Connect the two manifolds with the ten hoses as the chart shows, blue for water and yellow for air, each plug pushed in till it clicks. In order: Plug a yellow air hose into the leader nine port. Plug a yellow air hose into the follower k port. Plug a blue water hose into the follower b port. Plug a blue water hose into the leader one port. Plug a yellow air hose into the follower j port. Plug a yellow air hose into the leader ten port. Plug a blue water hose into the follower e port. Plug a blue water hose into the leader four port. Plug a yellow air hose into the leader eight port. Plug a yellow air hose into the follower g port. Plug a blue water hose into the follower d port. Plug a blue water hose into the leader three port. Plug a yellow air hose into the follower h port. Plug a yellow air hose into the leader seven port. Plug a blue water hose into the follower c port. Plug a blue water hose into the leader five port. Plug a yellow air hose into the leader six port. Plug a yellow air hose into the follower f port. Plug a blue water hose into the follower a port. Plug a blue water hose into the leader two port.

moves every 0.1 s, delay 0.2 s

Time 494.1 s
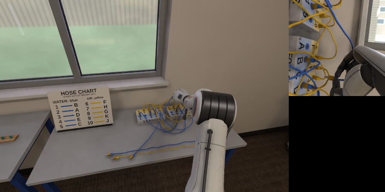C534 R578654466553556564427493567000t524552656i526579659m509565588r485562579l468560571e548560321

hold
R498503498
R496512497498500501500r500499501
R494519495497500501500
R493521495497500501500
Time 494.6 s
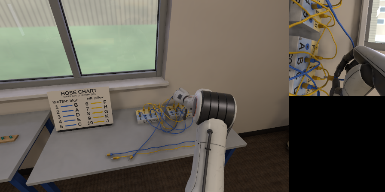C534 R578655466553556564426492567000t525552656i527578659m509564588r485562578l468559572e548561321

R493522495498500501500
R496521497499500501500
R499519498
R500514499
R501507499
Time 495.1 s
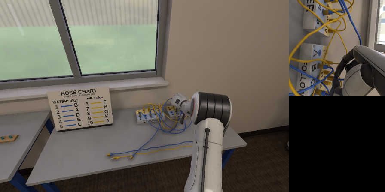C534 R574666464552560561427494568000t525552656i527578659m509564588r485561579l468559572e547564325

R501503500
R501500502
R502499505
R503499507
R504499507
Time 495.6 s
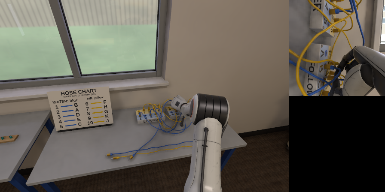C534 R575672465552560561427494568000t525552656i527578658m509564588r485561579l468559572e548567327

R504498506
R503498502
R502496496
R501495490
R501494489
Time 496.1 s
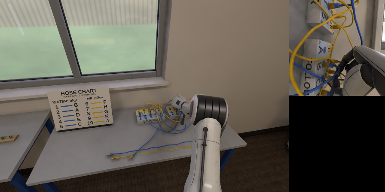C534 R577672468552560561427494568000t525552656i527578659m509564588r485561579l468559572e549569329

R500497493
hold
hold
R500499499
hold
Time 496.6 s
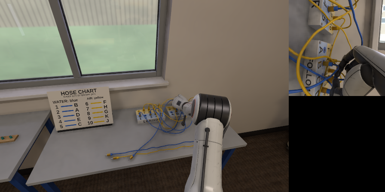C534 R577670465552560561427494568000t525552656i527578659m509564588r485561579l468559572e549566326

hold
hold
R500502499
R500505499
R500506499
R500505499
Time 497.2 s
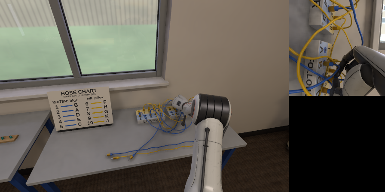C534 R577671465552560561427494568000t525552656i527578659m509564588r485561579l468559572e549567327

Rt501514493i501486492
Rt502516492i502484490
Rt503518491i503482489
R500502498t503520490i503480488
Rt503522488i503479486
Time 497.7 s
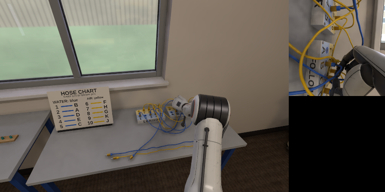C534 R577672465551560562427494568000t525553656i529579659m509564588r485561579l468559572e549568328

Rt504523487i505477485
Rt504524486i505476484
hold
R500497499
R500495499
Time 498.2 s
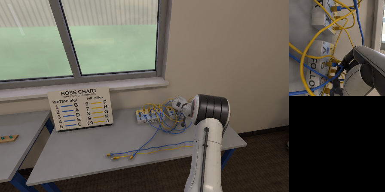C534 R577673465551560561427494568000t524553656i526579659m509564588r485561579l468559572e549568328

R500496498
R499498498t503522488i504478486
R499500498t503517491i503482489m500501499r500501498l501501499
R499501499t502513494i502486492l500501499
Rt502512494i503487492r500501499
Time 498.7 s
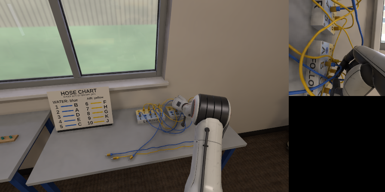C534 R577672464552560561427494568000t524553656i526579659m509564588r485561579l468559572e549567327

R500501499m500500501l501500501
R500501499r500500501
R500502498t502514493i502486492l501499501
Rt502516492i502484491
Rt503518490i504482489
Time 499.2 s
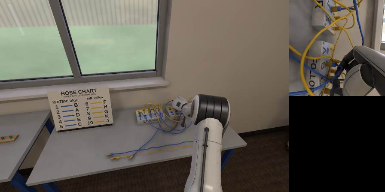C534 R577673465552560561427494568000t524552656i527579659m509565588r486562579l468560572e549567327

Rt503520489i504480487
Rt504522488i505478486
R500501499t504524486i505476484
R500504499499500501500
R500506499
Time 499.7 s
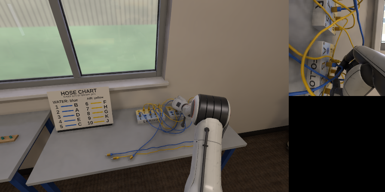C534 R577673464552560561427494568000t524553656i526579659m509565589r486562579l468559572e549567327

R500509498
R500510496500500500500
R500510496501500500500
R500512495
R500513495502500500500
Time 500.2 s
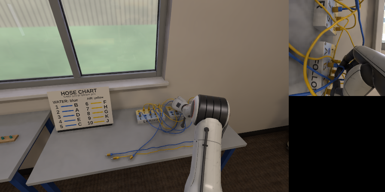C534 R577675465551560562427493568000t523553656i526579659m509565589r486562579l468559572e550568328

R500513495
R500513497498500499500
R500513498494500499500
R500513499492500501500
R501512499493500502500
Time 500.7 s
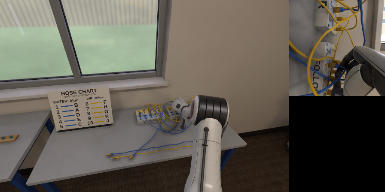C534 R576675465551559563427492567000t521553655i526579659m509565589r486562579l468559572e550569329

R502509498497500500500
R502505498501500499500
R502502498
R502499499
R502498499
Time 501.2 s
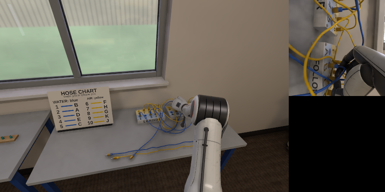C534 R577675465550562560427494568000t521553655i526579659m509565589r486562579l468559572e550569329

hold
hold
hold
Rt505523487i504477484m500499501
Rt504516491i502484489m500498505r500498503l501499502
Rt503504497i500497495m500497510r500495506l502496506
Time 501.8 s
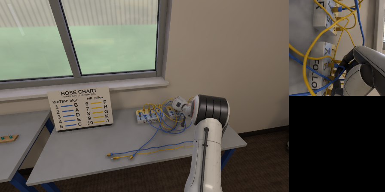C534 R577675465550562560427494568000t522553655i527579659m509565589r486562579l468559572e550568328

Rt503496499i500506497m500498512r500498509l501498508
Rt502494499i499506498m500500506r500499507l501499506
Ri499506500m500500503r500499506l500500503
Rm499500503r500500506l500500502
Rt500500501i500500501r500500507l500500502
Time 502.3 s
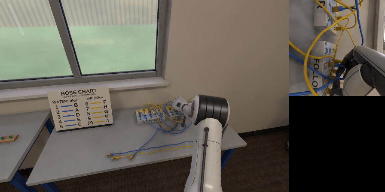C534 R577675465551562560427494568001t525550654i525584656m509561601r486558588l469556580e550568328

R500498500501500500500i500499500m500500503r500500507l501500502
R501494501502500498500m500501503l501500502
R502491501502499496500m500501502r500500499
R501488501502498495500r500500498l500499502
R501489501502499496500r500500497l500499501
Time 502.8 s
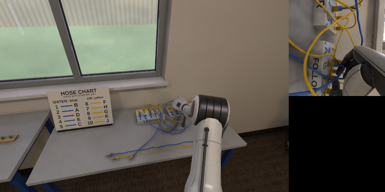C534 R577674465551561561427494568005t524548655i525586657m509561604r486557598l470556583e550568328

Rr500500497
R500497500
hold
Rm500501501
hold
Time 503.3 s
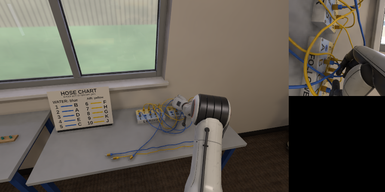C534 R578670466553556563425497566005t524548655i525586657m509562605r486557594l469555585e549567327

Rt500504500i500496500
Rt500505500i500495500
Ri501495500
Rt500503500i501494500
Rt500503500i501494500
Rt500503499i500494499
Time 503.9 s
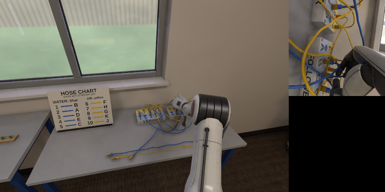C534 R578670466553556563425497566000t524552655i525583657m509562605r486557593l469555585e549567327

Rt500504499i500494499
Rt500504500i501494499
Rt500504500i500498499
Rt500501499i500497498
Rt501509495i502489494m500500497r500500498l501501498
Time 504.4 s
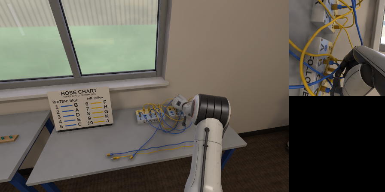C534 R578670466553556563425496566000t524555655i526577658m509562606r486557593l469555585e549567327

Rt503517490i504481489m500499495r500500496l501501496
Rt504522488i505478486r500500496
R499502499m500500495r500500496l501501496
R499505498m500500495r500500496l501501497
R500507498m500500496r500501496l501501497
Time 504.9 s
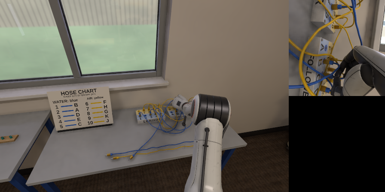C534 R578670466553556563425496566000t524557654i527574656m509561601r486557590l470556581e549567327

R500510497m500500496r500501496l500501497
R499512496m500500496r499501496l500501497
R499514496m500500496r499501496l500501497
R499514497m500500496r499501497l500501497
R500515498m500501497r500501497
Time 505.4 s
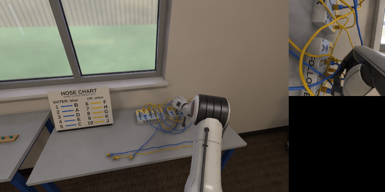C534 R578671466553556564425496566000t524558654i527574656m509562594r486558584l470558576e549568328

R501516498t503520489m500501497r500502498l500501498
R502517497m500502498
R502517495r499502499
R501515495
R500514495
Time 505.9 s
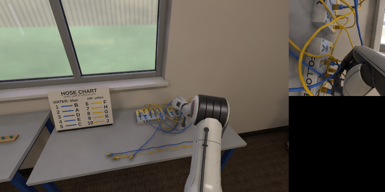C534 R578671467553556564425495566000t524558654i527574656m509563590r486560580l469560572e550568329

R499513496
R499508497
R500504498
hold
R500504498
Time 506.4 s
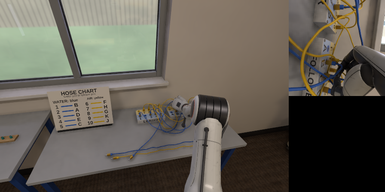C534 R578672466553556564425495566000t524558654i527574656m509564589r486561580l469560572e550568329

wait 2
R500502498t503519489i504482488
R499499498t502510494i502491493m500500503r500499502l501499502
R497496495t501495499i500506499m500499507r500497509l501498505
R494493491t500487500i498514500m500498514r500498507l501497511
R489485486t500486501i498514501m499498512r500498511l501497509
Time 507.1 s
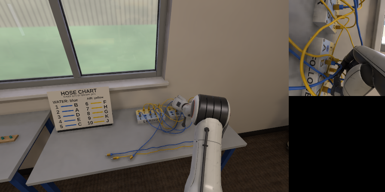C534 R578672466553556563425496566000t524557654i527575656m509564591r486560581l469559573e549568328

R486478483m499499509r500499509
R488478480500499498500t500497501i500502500m499500507r500499507l500500502
R492481479500498496500r500500502l500500501
R495483480500495492500t500501500m500501503r500500499
R495485482500491488500
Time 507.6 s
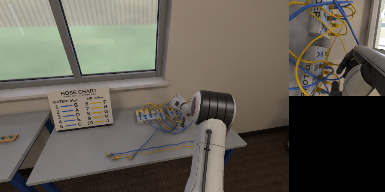C534 R573663457554555564424498565011t524543655i525590657m508561607r486557596l470556584e546559321

R494486483500490485500
R493487483500490484500m500500499
R492489484500490485500m500500498
R492490485500489485500m500500497
R491491486500489485500
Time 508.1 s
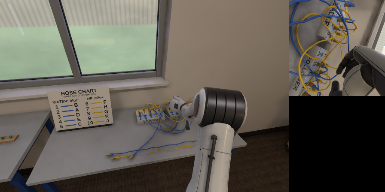C534 R569655448554541574416517552010t524544655i525590656m509562608r486557594l470556584e544552311

R490492487501489486500
R489493487501489486500
R490493487501489485500
R489494488501489485500
R489495488501489486500
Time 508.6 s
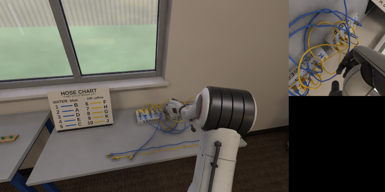C534 R563650442547525585415540535010t524544655i525589656m509562606r486557594l470556584e542547304

R488496488501489486500
R489497489501489486500
R489497489502488486500
R489497489502488486500
R489498488502489486500
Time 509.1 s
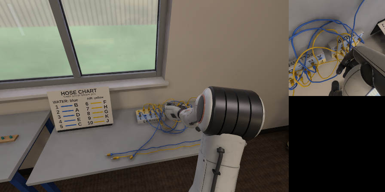C534 R556648436533512594424562519010t524544655i525589656m509562606r486557594l470556584e541544299

R489499489502489486500
R489498489502489487500
R490498489503489487500
R490499489503488487500
R490499489503488486500
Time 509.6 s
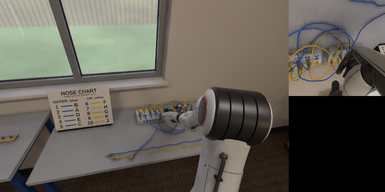C534 R549646430513501599440580507010t524544655i525589656m509562606r486557594l470556584e540542295

R490499490503489487500
R490500489503488487500
R490499490504488487500
R490499490504488487500
R490499490504488487500
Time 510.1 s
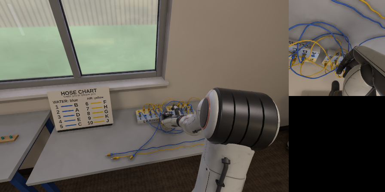C534 R543646425492495600459591501010t524544655i525589656m509562606r486557594l470556584e539541292

R491499490504488487500
R490500489504488487500
R490500490505488488500
R490500490505488488500
R491500490505488487500
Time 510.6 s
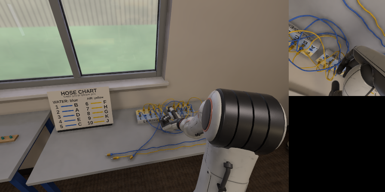C534 R535646419466493594486599503010t524544655i525589656m509562606r486557594l470556584e539540290

R491499490506488488500
R491499491506488488500
R490499491506488488500
R491499491506488488500
R491500490506487488500
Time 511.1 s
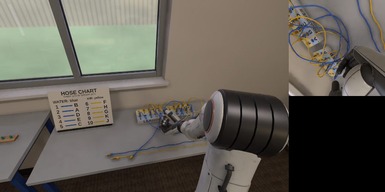C534 R529646414445494584506599511010t524544655i525589656m509562606r486557594l470556584e539540289

R491500491506487489500
R490500491506488489500
R490499491506488489500
R490499491507487489500
R491499491507487489500
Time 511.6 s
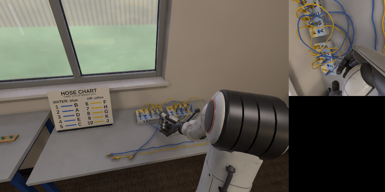C534 R522647408425500566525593528010t524544655i525589656m509562606r486557594l470556584e540540288

R491500491507487489500
R491500491507487489500
R491500492507487489500
R490499492508487490500
R490499491508487490500
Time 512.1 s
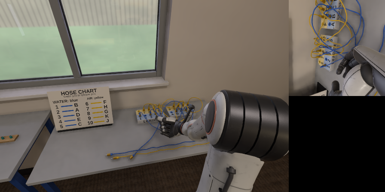C534 R517648402412511547535581547010t524544655i525589656m509562606r486557594l470556584e540539287

R491500491508487490500
R491500492508487491500
R490500492507487491500
R490500492507487490500
R491501492508486490500
